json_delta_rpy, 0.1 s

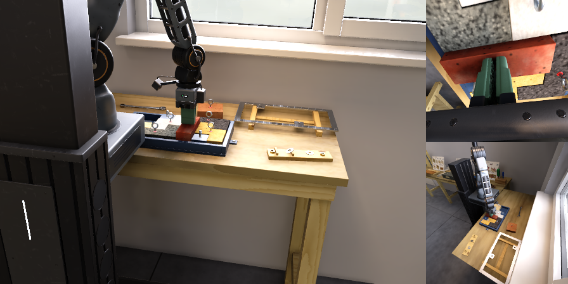R 281 -205 72, 0 -1 -100, 100 0 0, 4. Base. Camera -794 -443 497, 90 14 -41, 17 -99 4

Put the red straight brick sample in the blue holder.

{"arm": {"position": {"x": -0.1, "y": -0.1, "z": -2.3}, "grip": 0.00}}
